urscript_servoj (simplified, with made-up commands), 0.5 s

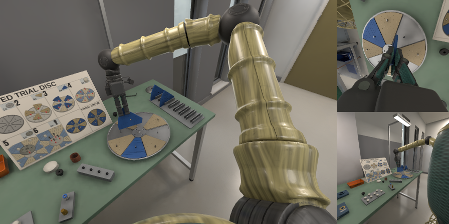R joints 120 35 55 99 -53 -81 -35, 704 -148 140, -29 3 -96, 95 -10 -29, 6. Torso joints 605. Base. Head -31 41. Camera 123 -44 612, 65 -39 -65, -52 -86 0
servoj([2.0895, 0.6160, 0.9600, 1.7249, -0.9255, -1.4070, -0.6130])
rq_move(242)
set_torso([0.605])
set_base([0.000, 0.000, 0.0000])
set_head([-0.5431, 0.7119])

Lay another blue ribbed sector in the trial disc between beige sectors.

servoj([2.0189, 0.5114, 0.9737, 1.6571, -0.8650, -1.3711, -0.5320])
rq_move(255)
set_base([0.000, 0.000, 0.0001])
